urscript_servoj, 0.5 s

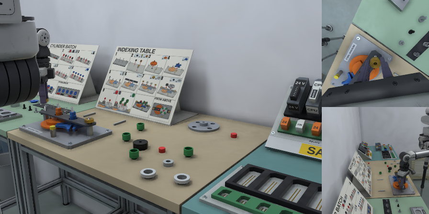R joints -95 100 94 83 80 88 55, 586 468 99, -1 0 -100, 68 73 0, 28. Torso joints 595. Base. Camera -24 -594 368, 75 61 -26, 63 -78 -2
servoj([-1.6609, 1.7377, 1.6372, 1.4565, 1.3982, 1.5297, 0.9600])
rq_move(190)
set_torso([0.595])
set_base([0.000, 0.000, 0.0000])

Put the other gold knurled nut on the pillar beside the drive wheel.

servoj([-1.6634, 1.7301, 1.6421, 1.4602, 1.4048, 1.5150, 0.9331])
rq_move(208)
set_base([0.000, 0.000, 0.0001])
